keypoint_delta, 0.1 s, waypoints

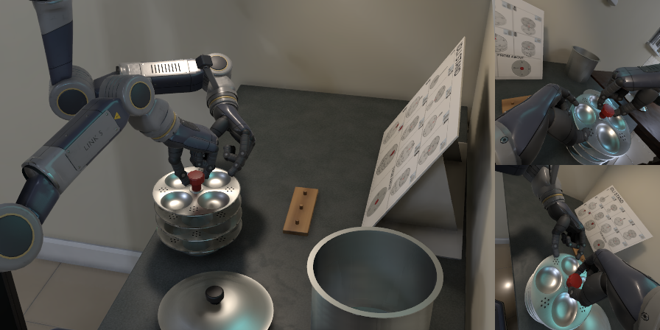R -115 732 1070, 0 100 1, 87 0 49, 13, tips 15 27 124, 15 66 125, 7 45 63, -10 43 56, -22 42 51. L -77 754 1135, -42 49 -76, -87 1 49, 33, tips 16 -14 124, 15 -80 125, 7 -44 74, -10 -40 66, -21 -39 60. Base. Camera 884, -1 55 83, 100 3 0

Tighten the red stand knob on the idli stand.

R499502501509499509491499488t507531489i505471488m500500500r500499500l501499501 L499501501504502499497503503t496501500i500501500m500500500r500500500l500500500 B500500500
